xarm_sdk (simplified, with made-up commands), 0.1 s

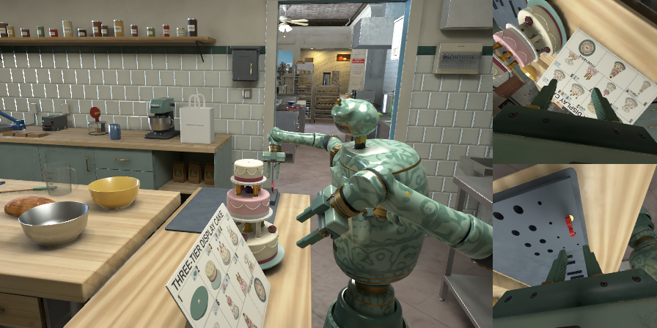R 368 -492 129, 7 39 -92, -98 19 1, 31. L 357 432 271, 59 -42 -69, 9 89 -46, 65. Base. Camera 488 1198 637, 1 -97 -26, -100 -1 1
right.set_servo_cartesian([367.8, -491.7, 129.0, 179.6, 23.3, -101.0])
right.set_gripper_position(237)
left.set_servo_cartesian([357.4, 432.4, 271.4, -146.6, 33.9, -165.4])
left.set_gripper_position(506)
base.move(0.0, 0.0, 0.0)

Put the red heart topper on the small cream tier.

right.set_servo_cartesian([365.3, -504.9, 113.6, 180.0, 23.1, -99.8])
left.set_servo_cartesian([357.7, 432.6, 271.0, -146.6, 33.9, -165.5])
left.set_gripper_position(504)
base.move(0.0, 0.1, 0.0)
